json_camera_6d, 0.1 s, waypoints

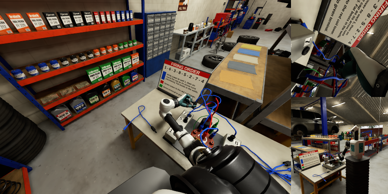R 344 53 715, 94 31 -12, 31 -68 66, 6, tips 11 33 123, 15 63 125, 7 45 63, -10 43 56, -22 42 51. Base. Head -30 42. Camera 725, 0 -74 -67
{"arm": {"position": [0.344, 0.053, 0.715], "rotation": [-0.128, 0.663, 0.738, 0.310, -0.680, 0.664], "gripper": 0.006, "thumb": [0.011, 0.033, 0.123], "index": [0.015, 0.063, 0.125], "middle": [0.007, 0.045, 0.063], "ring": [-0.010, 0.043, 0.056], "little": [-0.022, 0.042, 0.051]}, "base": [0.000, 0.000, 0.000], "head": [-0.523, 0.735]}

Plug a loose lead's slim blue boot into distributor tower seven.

{"arm": {"position": [0.344, 0.053, 0.715], "rotation": [-0.126, 0.667, 0.734, 0.310, -0.677, 0.668], "gripper": 0.000, "thumb": [0.020, 0.070, 0.104], "index": [0.024, 0.019, 0.098], "middle": [0.007, 0.045, 0.063], "ring": [-0.010, 0.042, 0.056], "little": [-0.022, 0.042, 0.051]}, "base": [0.001, 0.000, 0.000], "head": [-0.519, 0.736]}
